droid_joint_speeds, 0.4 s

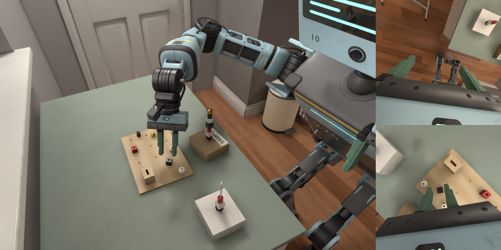R joints 153 49 -110 96 -70 63 -9, 609 -219 68, 25 34 -91, 80 -60 0, 29. L joints 166 42 -82 100 127 -115 69, 420 206 278, 0 0 -100, 0 -100 0, 110. Torso joints 232. Base. Camera 778 251 617, -34 -66 -67, -88 48 -3

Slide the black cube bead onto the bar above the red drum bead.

[-0.02, 0.02, -0.01, 0.02, -0.03, -0.04, 0.03, 0.74, 0.00, 0.00, 0.00, 0.00, 0.00, 0.00, 0.00, 0.00, 0.000, 0.000, 0.000, 0.000]
